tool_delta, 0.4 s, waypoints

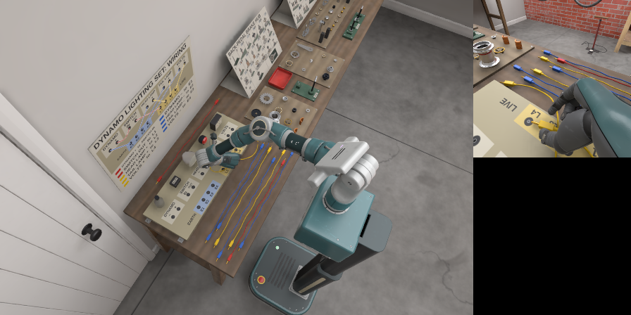R 17 1448 770, 14 81 57, 98 -1 -22, 13, tips 15 27 125, 15 67 126, 6 44 74, -10 40 66, -22 39 60. Base. Camera 1482, 2 89 46, 100 -2 0

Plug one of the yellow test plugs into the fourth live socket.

R485502518501500499499t500500500i500500500m500500500r500501500l500500500 B500500500
